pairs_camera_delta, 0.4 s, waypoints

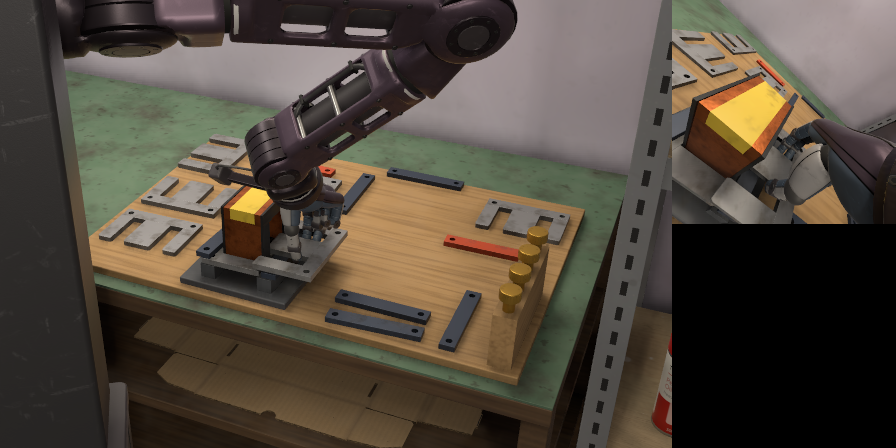R -41 26 1201, -2 86 52, 39 -47 79, 34, tips 12 17 104, 20 64 105, 6 64 105, -9 36 47, -18 35 43. Base. Camera 700, 1 -86 -51

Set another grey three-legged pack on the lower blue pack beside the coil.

position x=-19 y=-5 z=+7 grip=-15 thumb thumb_x=+6 thumb_y=+38 thumb_z=-16 index index_x=-2 index_y=-18 index_z=-5 middle middle_x=-1 middle_y=-18 middle_z=-6 ring ring_x=+0 ring_y=-1 ring_z=+1 little little_x=+0 little_y=+0 little_z=+0 | base forward=+0 left=+0 turn_left=+0.0
